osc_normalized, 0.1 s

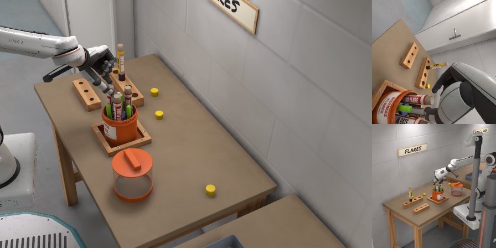R 458 212 223, 54 -2 -84, 3 100 0, 26, tips 21 33 176, 22 100 178, 9 62 105, -14 57 93, -31 56 84. Camera 409 -1142 1192, 18 74 -65, 98 -20 5

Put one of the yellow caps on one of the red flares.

[0.010, 0.007, 0.095, 0.000, 0.000, 0.029, 0.54, 0.000, 0.000, 0.000, 0.000, 0.000, 0.000, 0.000, 0.000, 0.000, 0.000, 0.000, 0.000, 0.000, 0.000, 0.000]
